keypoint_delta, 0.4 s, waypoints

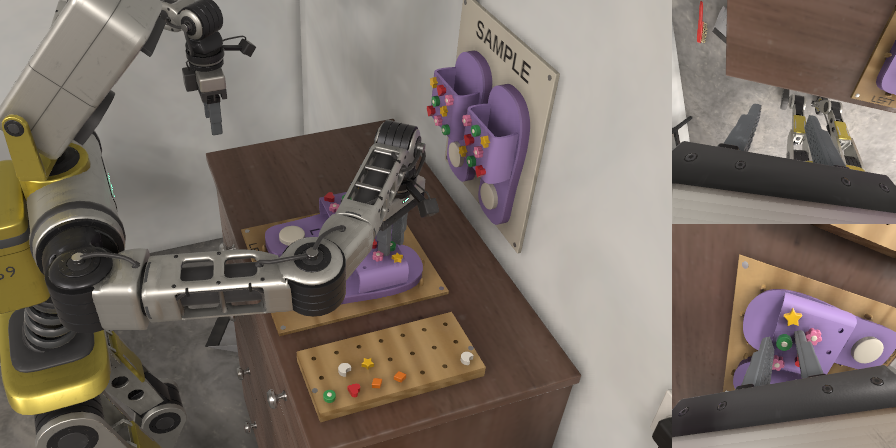R 96 859 963, 0 100 -1, -66 -1 -75, 28. L -240 781 1235, 0 100 0, 31 0 -95, 56. Base. Camera 920, 0 65 76, 100 0 0

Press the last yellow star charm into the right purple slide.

R499497500504500504498501496 L500499500
